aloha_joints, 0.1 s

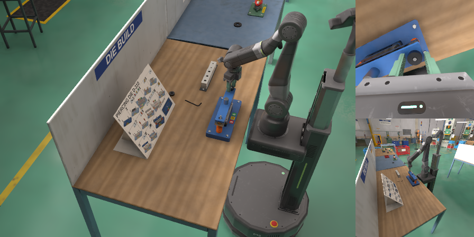R joints 7 9 118 0 52 -168, 324 -100 145, 0 0 -100, -32 -95 0, 42. Torso joints 475. Base. Camera 82 1444 1493, 24 -65 -72, -95 -32 -2
[0.126, 0.161, 2.067, -0.002, 0.913, -2.937, 0.38, 0.475, 0.000, 0.000, 0.000]

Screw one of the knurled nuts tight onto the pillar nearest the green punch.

[0.127, 0.162, 2.067, -0.002, 0.913, -2.931, 0.00, 0.475, 0.000, 0.000, 0.000]
